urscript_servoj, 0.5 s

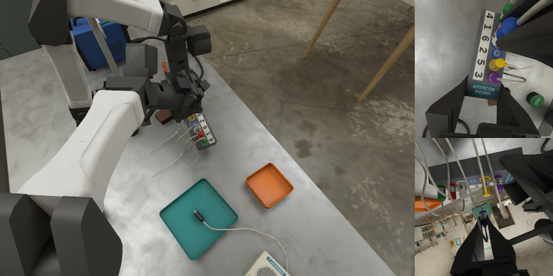R joints 63 28 77 34 136 52, 379 119 153, 85 9 -52, 1 98 19, 13. L joints 5 12 103 65 76 98, 378 187 83, -3 -24 -97, -100 -5 5, 60. Camera 260 -237 606, 20 49 -85, 92 -39 -1
servoj([1.1081, 0.4818, 1.3460, 0.5955, 2.3744, 0.9091]) # right
rq_move(212) # right
servoj([0.0907, 0.2146, 1.8014, 1.1371, 1.3273, 1.7131]) # left
rq_move(51) # left

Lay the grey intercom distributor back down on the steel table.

servoj([1.1080, 0.4496, 1.3810, 0.6137, 2.3690, 0.9278]) # right
rq_move(246) # right
servoj([0.0813, 0.1888, 1.8547, 1.0979, 1.2962, 1.7011]) # left
rq_move(86) # left
